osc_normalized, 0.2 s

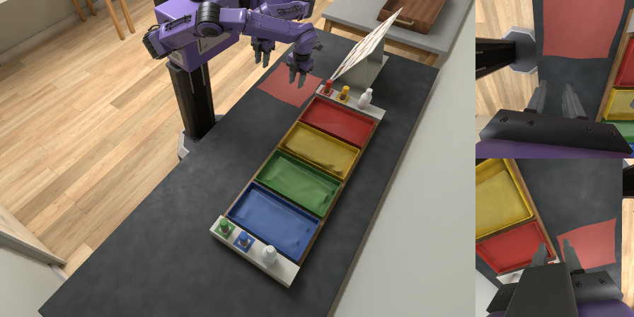R 542 71 997, 0 0 -100, -100 2 0, 34. L 350 74 997, 0 0 -100, 100 -2 0, 33. Base. Camera 1013 -752 1800, -40 39 -83, 73 69 -3

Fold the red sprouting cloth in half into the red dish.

[0.000, -0.002, 0.000, 0.000, 0.000, 0.000, 0.28, 0.000, 0.000, 0.000, 0.000, 0.000, 0.000, 0.29, -0.043, -0.001, 0.094]
